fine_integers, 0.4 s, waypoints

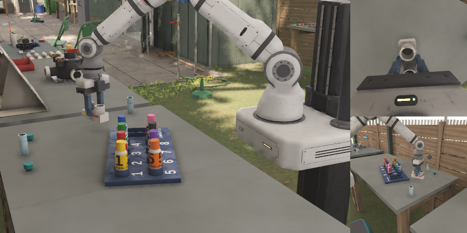R 593 -322 909, 0 0 -100, -87 -49 0, 39. Base. Camera 857 1158 1383, -34 -89 -32, -93 36 -1
59293,-32238,90944,-27124,15837,7,3948,0,0,0

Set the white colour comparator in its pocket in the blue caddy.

53138,-25036,92426,-29980,9179,73,3358,9,1,0
